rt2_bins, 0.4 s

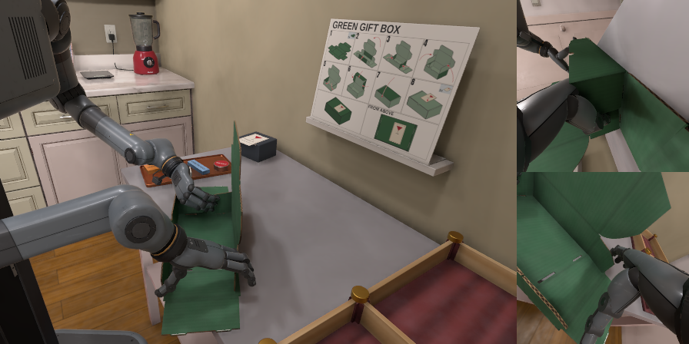R 477 -136 43, 1 1 -100, 93 37 1, 96, tips 17 -37 106, 32 130 106, 6 131 108, -20 131 104. L 448 166 38, 84 6 -53, -7 100 1, 0, tips 18 -39 122, 24 -53 125, 6 -52 124, -13 -50 121. Base. Camera 559 -601 529, 2 89 -45, 100 0 4

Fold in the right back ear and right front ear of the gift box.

0 127 127 128 127 129 127 2 128 128 128 128 128 128 128 128 128 128 128 128 128 128 128 128 128 128 255 128 128 128 128 128 128 128 128 128 128 128 128 128 128 128
